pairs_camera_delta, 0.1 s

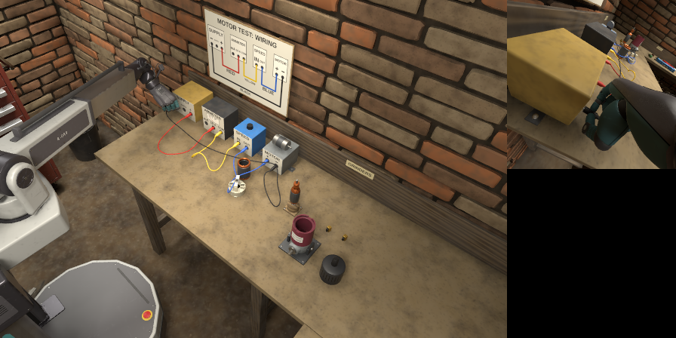R -362 -268 1704, 12 57 82, 74 50 -45, 0, tips 18 37 104, 19 56 103, 7 32 71, -8 29 65, -17 31 57. Base. Camera 1957, 1 -68 -74

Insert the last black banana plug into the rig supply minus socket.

position x=+4 y=-4 z=+3 rotation rx=+0.0 ry=-0.1 rz=+0.0 thumb thumb_x=+4 thumb_y=+25 thumb_z=-19 index index_x=+5 index_y=-21 index_z=-17 middle middle_x=+0 middle_y=+0 middle_z=-1 ring ring_x=+0 ring_y=+0 ring_z=-1 little little_x=+1 little_y=+0 little_z=+0 | base forward=+0 left=+0 turn_left=+0.0
